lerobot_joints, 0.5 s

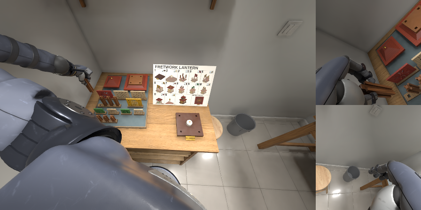R joints -19 132 27 111 101 -50 46, 529 -289 531, 0 0 -100, 100 0 0, 96, tips 15 -12 123, 21 106 124, 4 106 125, -13 107 122, -28 104 102. L joints 21 122 -74 111 31 -21 88, 271 664 278, -12 17 -98, -83 -56 0, 14, tips 16 -32 124, 24 -62 125, 6 -61 125, -10 -42 56, -22 -41 51. Torso joints 897. Base. Head 35 56. Camera 108 41 766, 46 32 -83, 58 -82 0
{"right_j1.pos": -19.5, "right_j2.pos": 132.2, "right_j3.pos": 27.3, "right_j4.pos": 110.8, "right_j5.pos": 101.4, "right_j6.pos": -49.6, "right_j7.pos": 46.3, "right_grip.pos": 100, "right_thumb_x.pos": 14.9, "right_thumb_y.pos": -12.1, "right_thumb_z.pos": 123.1, "right_index_x.pos": 21.1, "right_index_y.pos": 105.7, "right_index_z.pos": 124.2, "right_middle_x.pos": 4.0, "right_middle_y.pos": 106.3, "right_middle_z.pos": 125.3, "right_ring_x.pos": -12.5, "right_ring_y.pos": 106.7, "right_ring_z.pos": 121.6, "right_little_x.pos": -28.1, "right_little_y.pos": 104.4, "right_little_z.pos": 102.2, "left_j1.pos": 21.5, "left_j2.pos": 121.6, "left_j3.pos": -74.3, "left_j4.pos": 111.4, "left_j5.pos": 30.6, "left_j6.pos": -20.8, "left_j7.pos": 87.9, "left_grip.pos": 15, "left_thumb_x.pos": 15.5, "left_thumb_y.pos": -32.3, "left_thumb_z.pos": 123.9, "left_index_x.pos": 23.7, "left_index_y.pos": -62.0, "left_index_z.pos": 125.2, "left_middle_x.pos": 5.9, "left_middle_y.pos": -61.2, "left_middle_z.pos": 125.1, "left_ring_x.pos": -10.2, "left_ring_y.pos": -41.9, "left_ring_z.pos": 56.3, "left_little_x.pos": -21.7, "left_little_y.pos": -41.4, "left_little_z.pos": 51.0, "t1.pos": 897.1, "forward.pos": 0.0, "left.pos": 0.0, "turn_left.pos": 0.0, "pan.pos": 35.1, "tilt.pos": 56.0}

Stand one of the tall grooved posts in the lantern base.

{"right_j1.pos": -19.6, "right_j2.pos": 132.3, "right_j3.pos": 27.4, "right_j4.pos": 110.7, "right_j5.pos": 101.5, "right_j6.pos": -49.6, "right_j7.pos": 46.4, "right_grip.pos": 100, "right_thumb_x.pos": 14.9, "right_thumb_y.pos": -12.0, "right_thumb_z.pos": 123.1, "right_index_x.pos": 21.1, "right_index_y.pos": 105.6, "right_index_z.pos": 124.3, "right_middle_x.pos": 3.9, "right_middle_y.pos": 106.3, "right_middle_z.pos": 125.3, "right_ring_x.pos": -12.6, "right_ring_y.pos": 106.7, "right_ring_z.pos": 121.6, "right_little_x.pos": -28.2, "right_little_y.pos": 104.3, "right_little_z.pos": 102.2, "left_j1.pos": 20.9, "left_j2.pos": 122.9, "left_j3.pos": -63.8, "left_j4.pos": 128.4, "left_j5.pos": 33.8, "left_j6.pos": -38.3, "left_j7.pos": 91.0, "left_grip.pos": 0, "left_thumb_x.pos": 16.5, "left_thumb_y.pos": -49.3, "left_thumb_z.pos": 118.7, "left_index_x.pos": 22.7, "left_index_y.pos": -54.0, "left_index_z.pos": 123.1, "left_middle_x.pos": 6.3, "left_middle_y.pos": -53.4, "left_middle_z.pos": 121.8, "left_ring_x.pos": -10.0, "left_ring_y.pos": -43.7, "left_ring_z.pos": 55.5, "left_little_x.pos": -21.1, "left_little_y.pos": -41.1, "left_little_z.pos": 51.2, "t1.pos": 897.1, "forward.pos": -0.2, "left.pos": 0.0, "turn_left.pos": 0.0, "pan.pos": 35.0, "tilt.pos": 56.0}
